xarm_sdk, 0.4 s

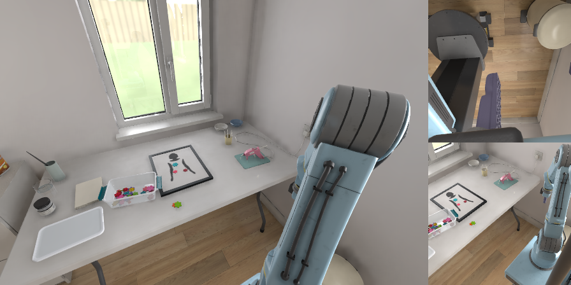R 257 -319 938, 0 0 -100, 14 -99 0, 67. Base. Camera 19 144 1504, 74 -38 -55, -46 -89 0
arm.set_servo_cartesian([257.5, -319.2, 938.3, 179.9, 0.0, 8.0])
arm.set_gripper_position(790)
base.move(0.0, 0.0, 0.0)

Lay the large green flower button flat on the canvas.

arm.set_servo_cartesian([320.0, -249.7, 928.6, 180.2, -0.3, 14.2])
arm.set_gripper_position(754)
